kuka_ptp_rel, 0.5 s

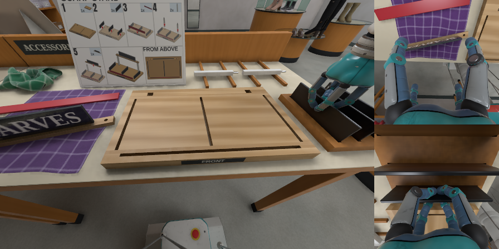R joints 67 79 -91 110 -96 61 93, 392 -391 54, -1 0 -100, -68 73 0, 5, tips 0 -9 121, 9 0 123, 0 9 123, -9 0 123. L joints 80 84 -70 117 -78 88 6, 398 339 251, 0 0 -100, 71 -71 0, 126, tips 0 73 123, 73 0 123, 0 -73 123, -73 0 123. Torso joints 475. Base. Head -5 47. Camera 156 -7 267, 68 -6 -73, -9 -100 0

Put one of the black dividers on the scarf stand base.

R: PTP_REL {A1 4.26, A2 3.87, A3 2.98, A4 3.62, A5 4.59, A6 5.61, A7 -0.72}
R: GRIP(0.0)
L: PTP_REL {A1 -0.05, A2 0.04, A3 -0.01, A4 -0.04, A5 0.00, A6 -0.04, A7 -0.10}
